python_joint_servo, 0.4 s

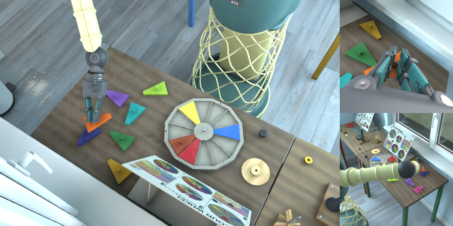R joints 120 45 32 106 18 18 97, 875 -251 914, 73 31 -61, 42 -91 4, 13. Torso joints 639. Camera 1171 336 1977, -39 -28 -88, -53 85 -4
arm.servo_j([2.089, 0.778, 0.565, 1.859, 0.317, 0.321, 1.700])
arm.gripper.move(0.013)
torso.move(0.639)

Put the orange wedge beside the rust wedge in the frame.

arm.servo_j([2.041, 0.690, 0.668, 2.014, 0.369, 0.672, 1.807])
arm.gripper.move(0.000)
